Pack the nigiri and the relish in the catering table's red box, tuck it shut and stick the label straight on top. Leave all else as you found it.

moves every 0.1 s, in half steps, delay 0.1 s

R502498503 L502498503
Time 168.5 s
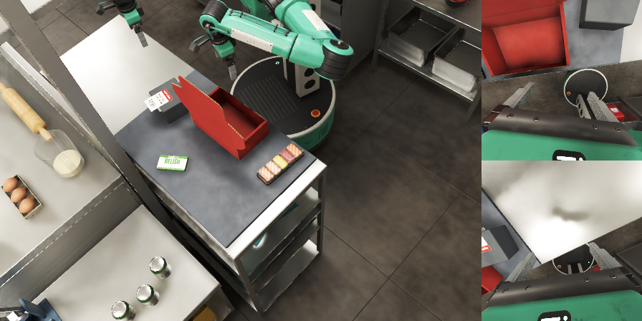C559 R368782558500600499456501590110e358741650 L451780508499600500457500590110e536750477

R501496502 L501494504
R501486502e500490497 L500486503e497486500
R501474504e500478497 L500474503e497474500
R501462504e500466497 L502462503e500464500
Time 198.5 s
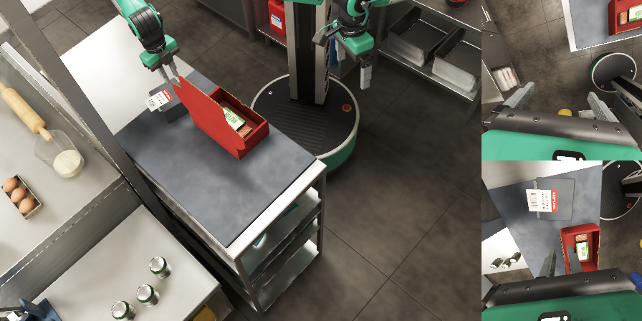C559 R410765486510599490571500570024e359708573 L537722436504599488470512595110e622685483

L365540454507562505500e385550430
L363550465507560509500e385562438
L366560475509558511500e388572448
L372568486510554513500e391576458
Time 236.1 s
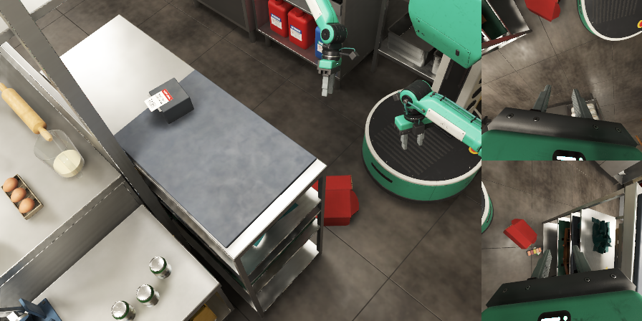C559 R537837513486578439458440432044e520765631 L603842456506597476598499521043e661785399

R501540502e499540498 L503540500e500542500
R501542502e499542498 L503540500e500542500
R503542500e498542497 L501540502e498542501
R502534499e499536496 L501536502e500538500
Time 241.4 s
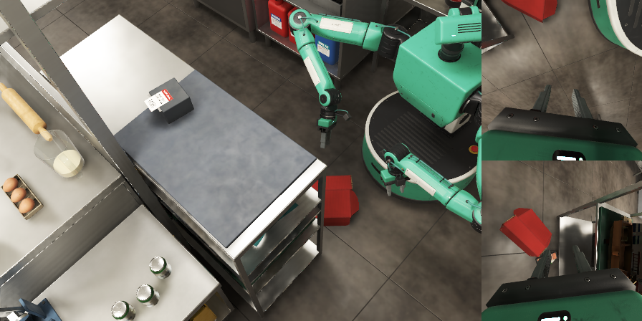C559 R537927513486578439458440432044e520854631 L603932456506597476598499521043e661874398

R501534502e499536498 L501534502e499536498
R502538499e499542498 L501540502e499540498
R500542500e499546498 L500544500e500546500
R500540500e499542498 L500540500e500542500
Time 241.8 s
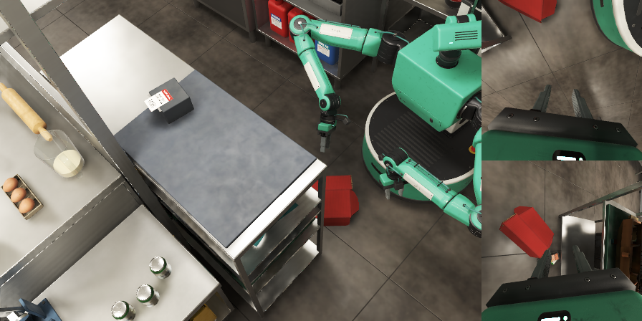C559 R537936513486578439458440432044e520862631 L603941456506597476598499521043e661882398

R501536502e499538498 L502536499e500538500
R503538500e499538498 L503536500e500540500
R502540499e499542498 L501540502e500544500
R500540500e499542498 L500540500e500544500
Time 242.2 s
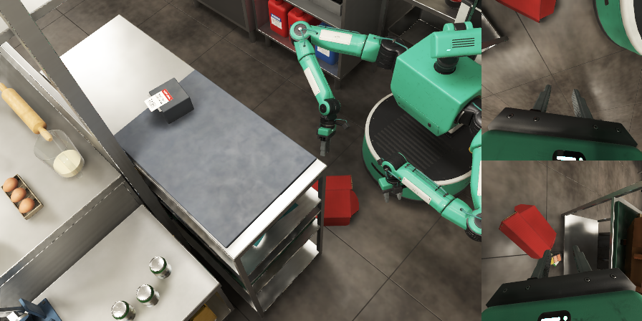C559 R537943513486578439458440432044e520870631 L603948456506597476598499521043e661890398

R500538500e500540500 L500538500e500540500
R501540502e499542498 L500540500e500542500
R501536502e499538498 L500538500e500540500
R500534500e499536498 L500534500e500536500
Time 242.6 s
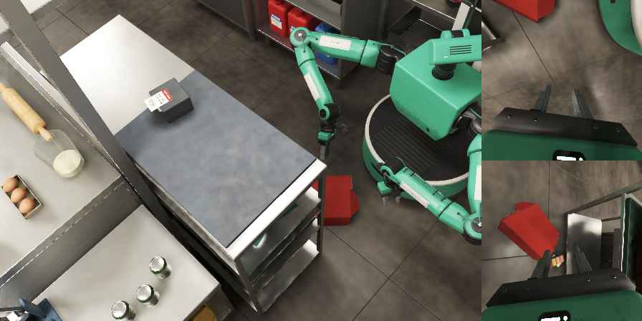C559 R537953513486578439458440432044e520879631 L603958456506597476598499521043e661899399

R500530500e499534498 L503532500e500532500
R500530500e499532498 L501530502e499532498
R503530500e500534500 L501530502e499536498
R503528500e500536500 L500528500e499538498
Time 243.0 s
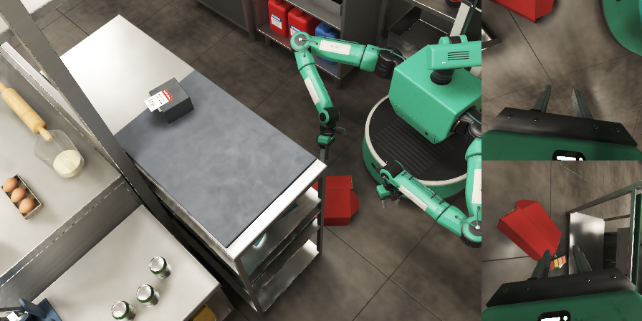C559 R537959513486578439458440432044e520886631 L603964456506597476598499521043e661906399

R500522500e500528500 L500524500e500530500
R500514500e499518498 L500516500e500520500
R500508500 L500508500
hold
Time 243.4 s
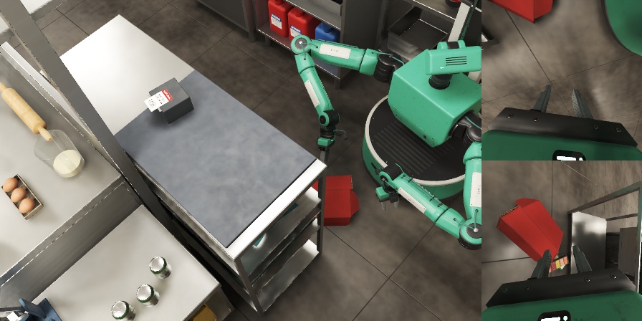C559 R537964513486578439458440432044e521892631 L603969456506597476598499521043e661912398

R500500500
hold
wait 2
R504508502505482503500
R505518503512464509503
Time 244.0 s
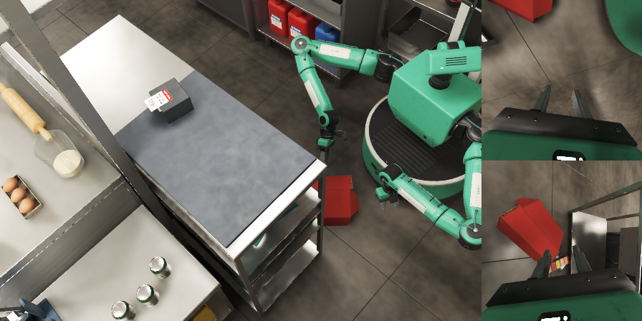C559 R537965513486578439458440432044e520892631 L603970456506597476598499521043e661913398

R507522505514452512500
R508526507515446513500e496486478
R508528507518444514500e492486473
R508530507518442514503e491490466
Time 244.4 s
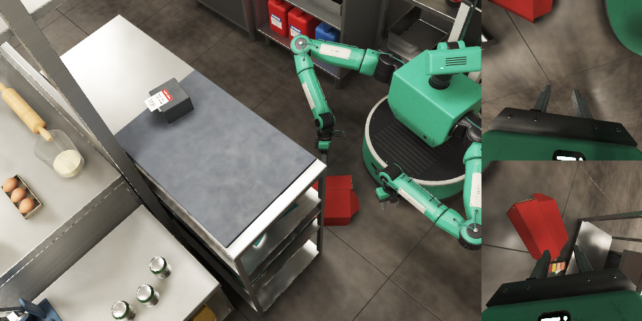C559 R538969514498583445486445418047e520889628 L603970456506597476598499521043e661913398

R508526507518442514500e489506470
R507528509518442514500
R506528511517442512500
R503528510517442512504
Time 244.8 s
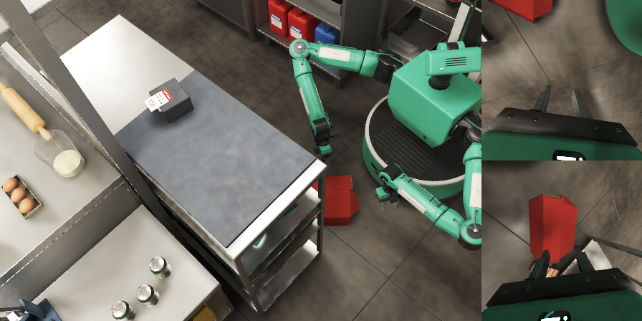C559 R539975516510590458527457414050e518889622 L603969456506597476598499521043e661913398

R503528510517444515500
R505526509517444515500
R503526510518442514500e491494443
R500526510518442514503e493492442
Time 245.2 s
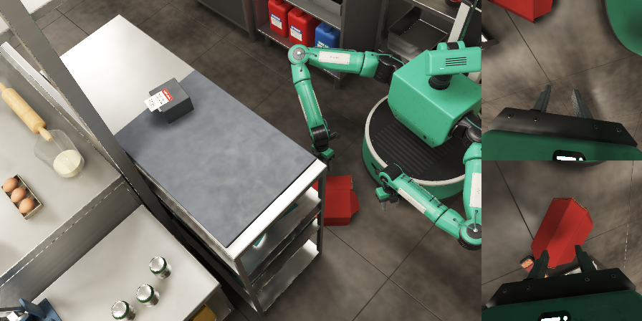C559 R540982518514596475564472429054e516889613 L603970456506597476598499521043e661913398

R500526510517444515500e496494440
R499526508517444515500
R499524508518442514500
R499526508518444514503e496524452
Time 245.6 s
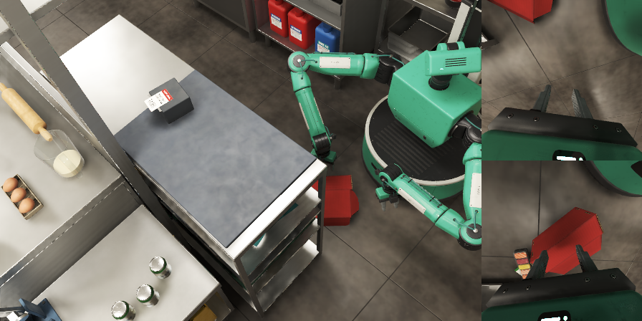C559 R540988519511599494590488459057e515887601 L603970456506597476598499521043e661913398

R498522507514452512500e498528461
R499518506512462509500e498516471
R498508504508476507500e500504477
Re500502490
